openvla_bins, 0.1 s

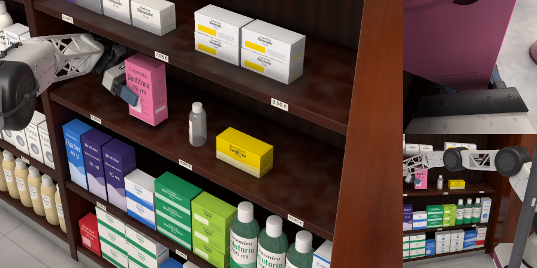R -160 -107 1808, 72 64 -27, -64 46 -62, 55. Camera 1036, -2 -81 -58

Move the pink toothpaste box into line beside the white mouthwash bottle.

134 130 128 128 128 128 146
